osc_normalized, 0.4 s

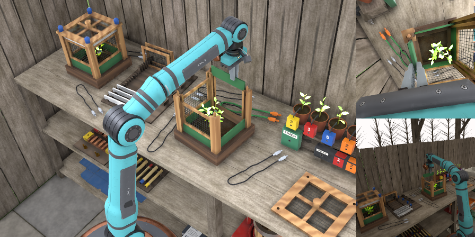R 697 -114 1145, 0 0 -100, -100 6 0, 7. Base. Camera -481 -971 2298, 51 52 -69, 66 -75 -9

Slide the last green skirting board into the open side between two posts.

[0.001, -0.003, -0.434, 0.000, 0.000, 0.000, 0.59, 0.000, 0.000, 0.000]
